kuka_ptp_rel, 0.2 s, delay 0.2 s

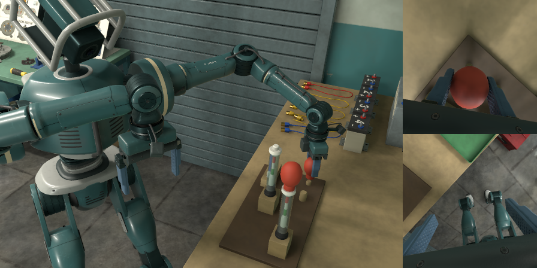R joints 118 8 -90 81 -63 98 -104, 415 32 340, 0 0 -100, 0 -100 0, 110. L joints -16 97 -6 78 100 -69 47, 357 632 82, 3 4 -100, 87 -50 0, 51. Torso joints 378. Base. Camera 1049 -241 900, -71 45 -55, 53 85 0

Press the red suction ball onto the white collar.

L: PTP_REL {A1 4.67, A2 4.23, A3 -0.96, A4 2.53, A5 2.83, A6 -3.88, A7 1.44}
L: GRIP(41.0)
